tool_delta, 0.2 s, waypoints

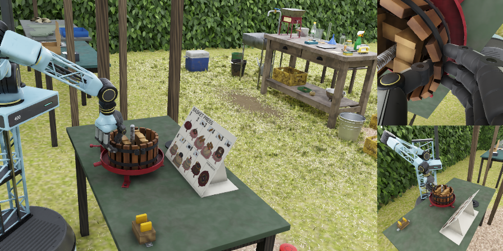R -295 737 1507, 5 97 24, -71 20 -68, 9, tips 0 -17 175, 30 12 178, 0 16 177, -30 12 178. Base. Camera 909, 2 38 92, 100 -6 0

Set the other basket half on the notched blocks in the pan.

R500498501501500500491t500523489i500488495m500486494r500487495 B500500500
